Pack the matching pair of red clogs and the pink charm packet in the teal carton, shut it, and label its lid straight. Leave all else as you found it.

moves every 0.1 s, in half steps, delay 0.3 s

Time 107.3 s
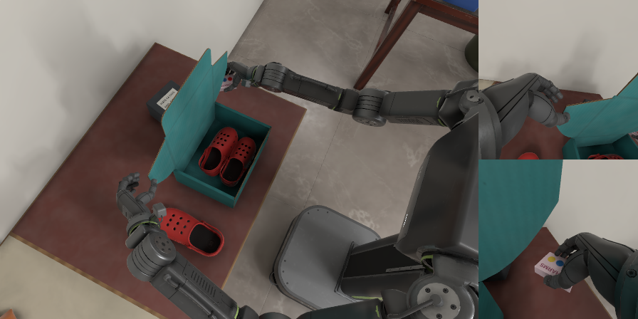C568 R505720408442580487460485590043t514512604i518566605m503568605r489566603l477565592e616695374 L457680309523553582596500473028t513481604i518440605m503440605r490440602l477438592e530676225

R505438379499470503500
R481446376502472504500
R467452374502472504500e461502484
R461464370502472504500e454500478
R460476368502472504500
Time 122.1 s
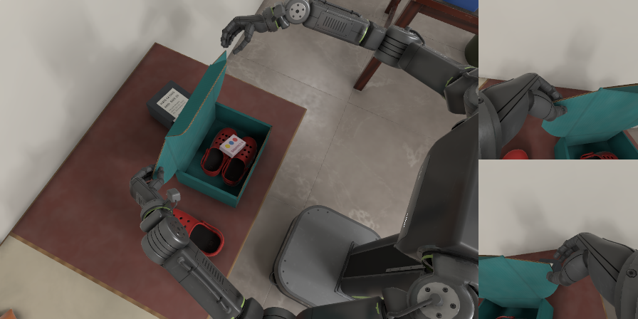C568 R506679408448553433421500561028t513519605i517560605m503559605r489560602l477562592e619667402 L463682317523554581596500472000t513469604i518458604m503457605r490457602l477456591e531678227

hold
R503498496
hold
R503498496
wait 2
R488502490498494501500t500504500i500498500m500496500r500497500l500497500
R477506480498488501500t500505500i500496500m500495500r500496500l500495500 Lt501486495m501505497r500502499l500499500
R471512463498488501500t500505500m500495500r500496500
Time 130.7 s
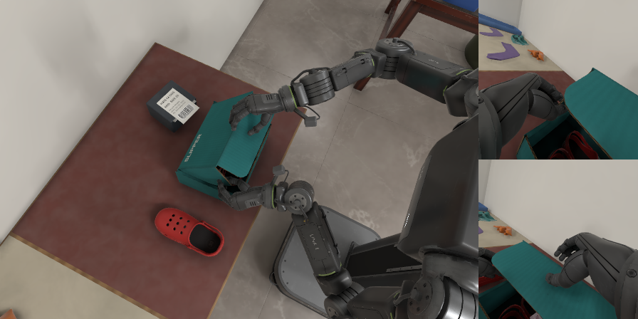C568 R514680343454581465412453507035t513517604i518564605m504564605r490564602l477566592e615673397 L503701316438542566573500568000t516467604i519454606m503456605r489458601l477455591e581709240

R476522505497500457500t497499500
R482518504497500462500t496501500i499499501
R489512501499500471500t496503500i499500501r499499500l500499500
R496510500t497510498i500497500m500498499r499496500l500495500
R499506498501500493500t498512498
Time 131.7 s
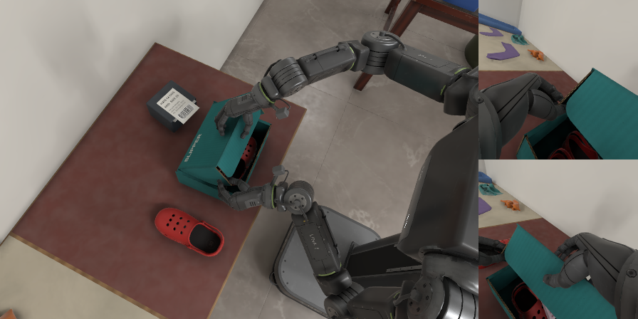C568 R508687345486591462401488508040t516513605i518565605m504565605r489562602l477561592e602665395 L503701316438542566573500568000t516467604i519454606m503456605r489458601l477455591e581709240

Rr500499500 L503498496t501497499i499502499m500501499
Lt500501500i500499500m500499500r500499500l500499500
Lt500501500i500498500m500498500r500498500l500498500
L503498496t500501500m500498500r500497500l500497500
L505496493t500502500i500498500m500497500r500497500l500497500
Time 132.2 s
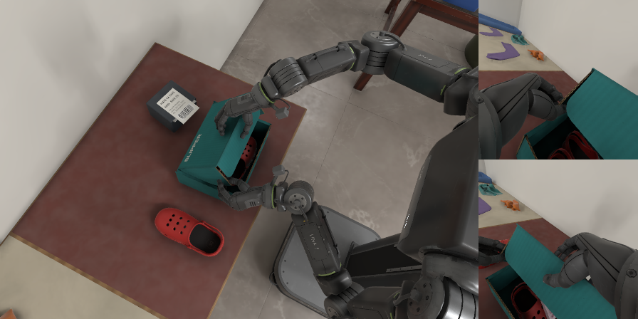C568 R508687345486591462401488508040t515512605i518564605m504565605r489562602l477561592e602665395 L503701316438542566573500568001t516468604i518454605m503456605r489459601l477455591e581709240

L520484477t500506500i500493500m500493500r500492500l500494500
L532472457t498514500i500488500m500488500r500490500l500490500
L533460437t497516500i500489500m500487500r500486501l500487500
R504506498500502500500 L524456426t497514499m500491500e527498451
R511516495504502509500t498510499m499497500 L508456425t498503500i499497500r500492501l500494500e527498460
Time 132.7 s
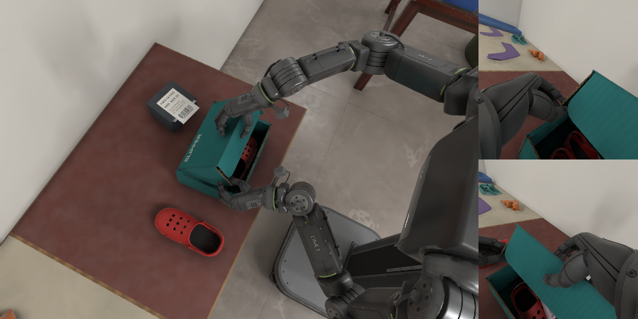C568 R508687345486591462401488508039t515512605i518564605m504565605r489562602l477561592e602665395 L505700314439542567573500568011t516474604i518449606m503450605r489453601l477450591e583709238

R522528489509500518500r501499500 L493462432t499497500
R531542487513500527500e546536504 L490474453
R535548485514500533500e555544499
R533552486515500535500 Lt500498500
R532554484515500535500
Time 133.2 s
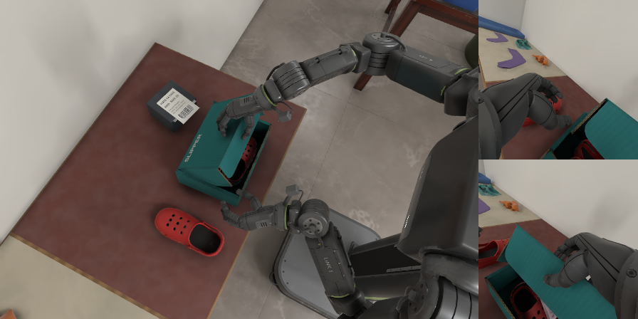C568 R510689344479591465402481508039t515513605i518564605m503565605r490562602l477561592e607668396 L508691299439542567574499568033t512485604i518439606m503439605r489439602l477438591e587708229

R529556486516500537500
R526556485516500537500
R522552487514500533500t499508499
R519546488513500527500t499507499i499498500
R512530492t499506499i499499500m501498499
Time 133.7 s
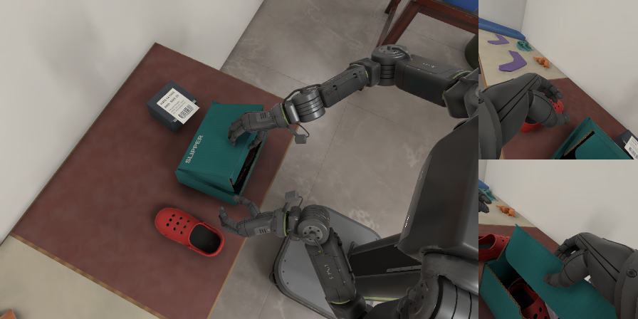C568 R516699342456586475411456505039t515513605i518564605m503565606r490562602l477561592e620681393 L507690298439542567573500568030t513482604i517439606m503439605r489439602l477438591e587708228

R506516495504500509500t499505499r499500500
Rt499508499i500498500m501496499
Rt499510499i500496500
Rr500499500
hold
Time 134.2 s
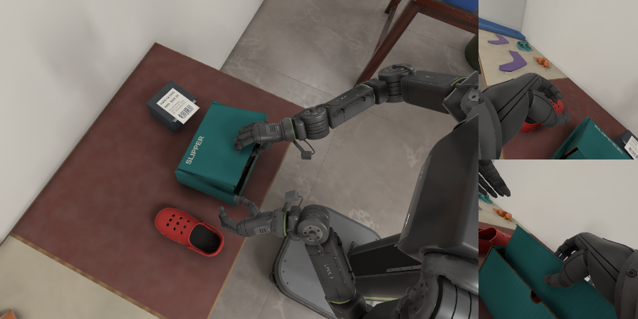C568 R518706341443580480418442501040t515512605i517565605m503565605r489563602l477561592e627688388 L507690298439542567573500568030t513482604i517439606m503439605r489439602l477438591e587708228

R499500498495498498500t500504500i500498500m500498500
R497498499485496496500t500499500i500500499m500500499r500499500
R496496500478494495500t500499500i500501500m500501500r500501500l500501500
R496494500475494494500t500499500i500502500m500502500r500502500l500502500
R497496499477494489500t499500499i500503500m500503500r500502500l500503500
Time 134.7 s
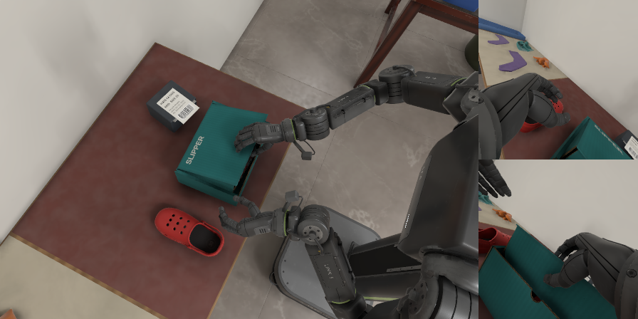C568 R518706341443580479418442502040t515512605i517565606m503565605r489563602l477561592e627687388 L507690298439542567573500568030t513482604i517439606m503439605r489439602l477438591e587708228

R503500496485496483500t499500500i500503500m500503500r500502500l500504500
R509506496491498478500t498494500i500508500m500508500r500509500l500512500
R513514496496500478500t498488500i500513500m500512500r501517499l500515498
R515520495498500483500t498490500r501516499
R515528495m500507500r501514498l500508497
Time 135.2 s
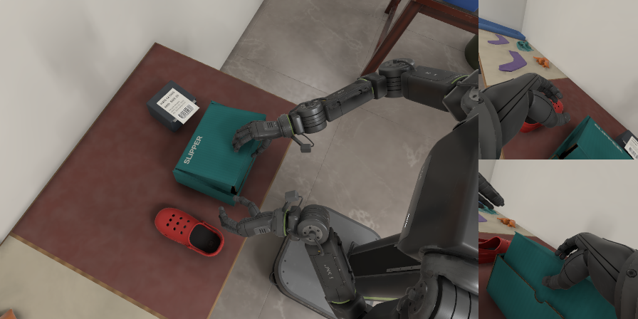C568 R518706340452580465413451507049t515508605i517569605m503570605r489569602l477567592e624683392 L507690298439542567573500568030t513482604i517439606m503439605r489439602l477438591e587708228

R515536495r500506499
R515542495r500498501
R515544495r500494501l500502499
R513542496m499497501
R512534496
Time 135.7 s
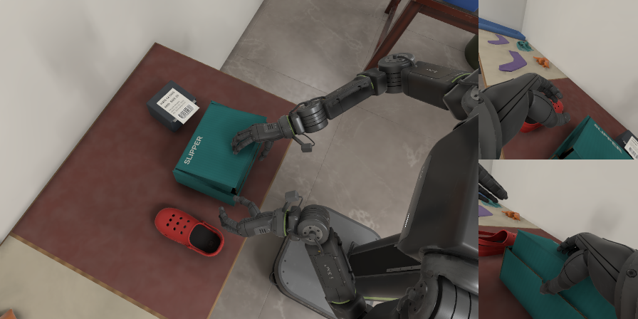C568 R521711340458583464410457507072t513498605i518580605m504583605r490587601l477581590e626683392 L507690298439542567573500568030t513482604i517439606m503439605r489439602l477438591e587708228

R510522497m499496500r499496501
R505512497m500496500r499496501
R504506498m500496500r499495501
hold
hold
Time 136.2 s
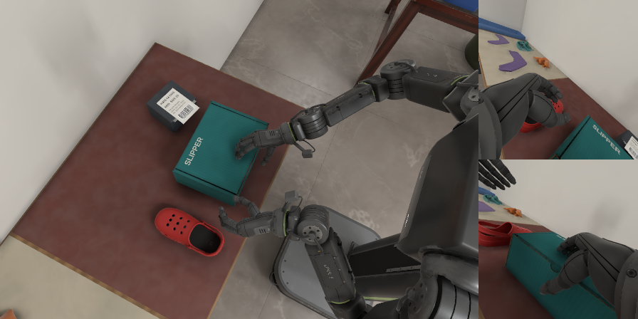C568 R523718339458583464410457507071t513498605i518580605m503582605r490583602l477582589e628686390 L507690298439542567573500568030t513482604i517439606m503439605r489439602l477438591e587708228

R500466500501504497500t500505500i500494500m500494500r500493500l500498501e489484514 L495504503496510506500e504500489
R493434504504506498500t500510500i500489500m500489500r500488500l500494503 L487510504492520511500e505498478
R469418518510514497500t500511500i500488500m500489500r500488500l500492503 L481516507488532517500
R442430531514520497500t500509500i500495500m500495500r500495500l500490502 L478518509486536520500
R414456547516526497500t500503500i500497500m500497500r500496500 L476518510485540523500
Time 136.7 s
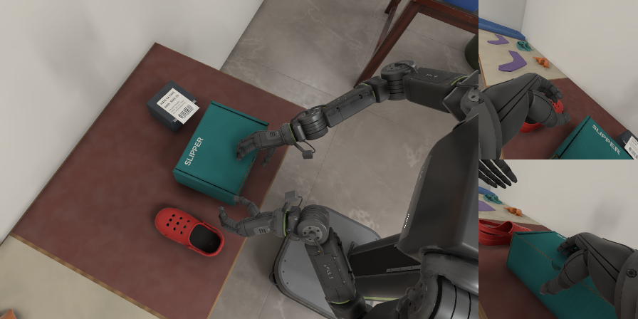C568 R524716339458584465410458508065t513500605i517578605m503577605r489578602l477581589e627685391 L507691298440542568575501566030t513482604i517439606m503439605r489439602l477438591e587708227

R395480558516526497500t500503500 L473520509485540523500
R384496564517526494500i500497500m500498500 L474518511485540523500
R382502567517526494500t499500500i500499500e405482465 L474518511484540521500
R383500571518528496500t500503500i500498500m500498500e403476461 L475518512484540521500
R388498575519530497500t500501500i500501500m500500499 L477518511484542521500
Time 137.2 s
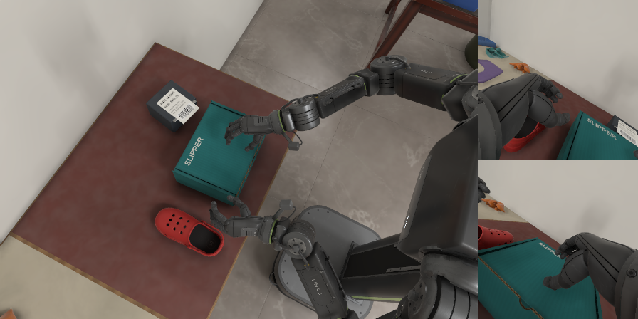C568 R508706348456587480410459518046t513510605i517568605m503569606r489568602l477570592e612682389 L502695301453542578588520543030t513482604i517439606m503439605r489439602l477438591e580703214

R394500583521530498500 L477518511486542520500
R406506589521530498500i500501500m500501500 L477516511484542521500
R423534585521530498500 L477514511483540520500
R445562574521528497500 L478514511483540520500
R468582549517522498500 L480512510483542520500
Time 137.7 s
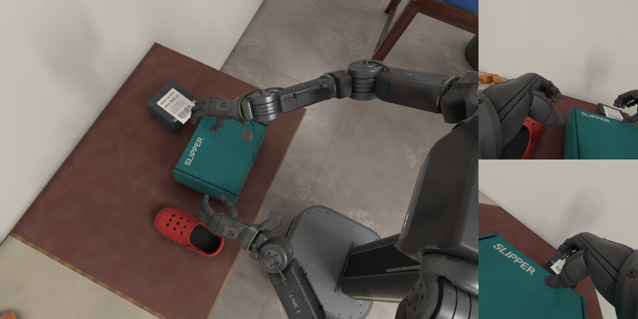C568 R483706365457590500414459530043t513512605i517568605m503568605r489568602l477570592e593676380 L497699304471545584592537512030t513482604i517439606m503439605r489439602l477438591e567695204

R486582527513516498500 L482510509483542520500
R498560510508510498500 L484508508481542520500
L487506509480540519500
L488504508480540519500
Rt500499500 L490504507482540518500
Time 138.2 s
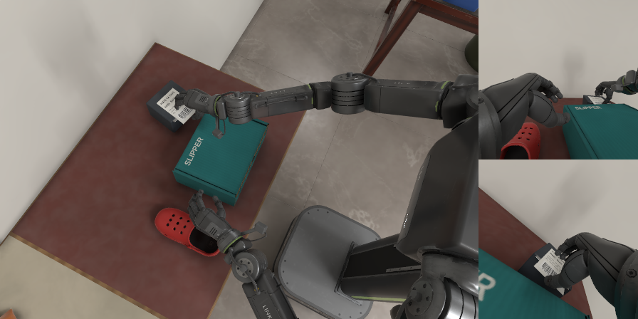C568 R473720377460590517419457539044t513512605i517568605m503568605r489568602l477570592e584676367 L493702306489553584584550480030t513482604i517439606m503439605r489439602l477438591e553684200

L489504505482542518500
Rt500498499 L491502504480542519500
Rt501497499 L490500503480540519500e447446519
L493498504478540518500e454456525
L496500504478540518500e459462529
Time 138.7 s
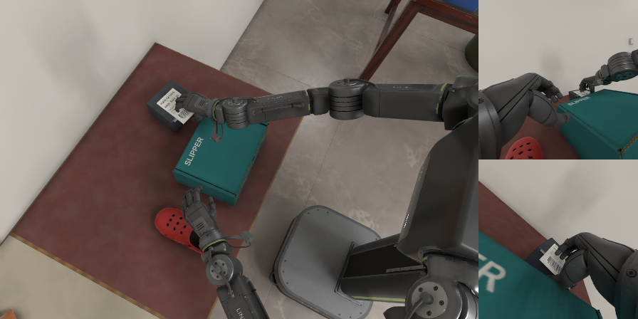C568 R473721377462590519419457540043t512513605i517568605m503568605r489568602l477570592e583676366 L490704308507565576564556447030t513482604i517439606m503439605r489439602l477438591e539671201

Rt501496500 L496500506478540518500
L495500507479540517500
L493500508479540517500
L491502509479540517500
L491502509478540518500
